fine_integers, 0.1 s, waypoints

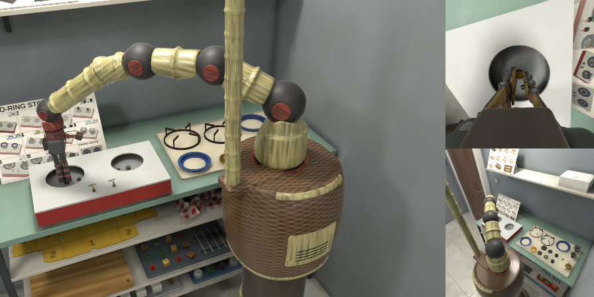R 514 636 82, 0 0 -100, 98 -18 0, 15. Base. Camera -943 639 1079, 76 -34 -55, -40 -92 1
51445,63571,8159,24161,20046,2,1531,0,0,0

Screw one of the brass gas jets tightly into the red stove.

51419,63436,8160,28358,13452,-93,840,-25,-64,-5
